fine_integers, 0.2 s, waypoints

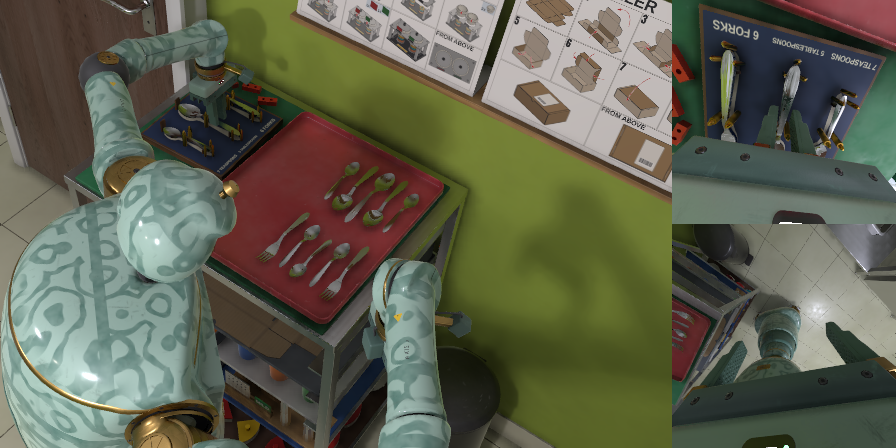R 386 -141 1151, 0 0 -100, 0 -100 0, 110. L 269 716 922, 5 -8 -100, -74 -68 1, 18. Base. Camera 74 -727 2225, 22 62 -75, 96 -26 7
38648,-14128,115132,31412,3,-21,11000,26913,71591,92244,28296,-12405,1244,1774,0,0,0

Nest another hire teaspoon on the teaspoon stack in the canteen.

38651,-14159,115129,31416,4,-14,11000,27724,70674,94794,28154,-13094,1237,1773,1,-1,1
